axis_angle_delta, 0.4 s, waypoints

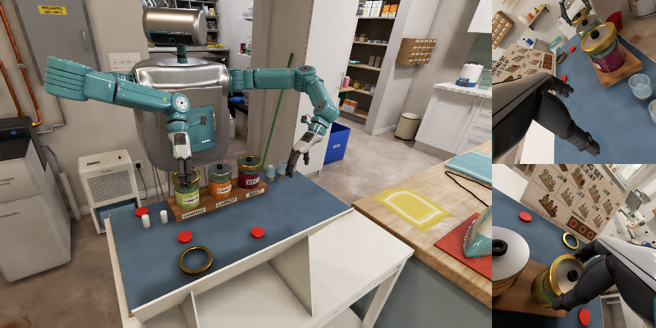R 405 -128 1047, 1 1 -100, 95 -32 0, 82, tips 15 -1 125, 21 96 126, 3 96 125. L 502 261 1024, 0 -1 -100, -27 96 0, 96, tips 15 13 123, 21 -106 124, 4 -107 125. Base. Camera 1086 -331 1480, -74 46 -49, 51 86 4

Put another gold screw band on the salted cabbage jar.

right position: 0.2 -0.1 -0.1; rotation: -0.01 0.02 -1.00 46.5; gripper: 6.7; thumb: 0.2 1.2 0.1; index: 0.0 -0.8 0.1; middle: 0.0 -0.3 0.0
left position: 0.1 0.0 0.0; thumb: 0.0 0.0 0.0; index: 0.0 0.0 0.0; middle: 0.1 -0.1 0.0
base: 0.0 0.0 0.0
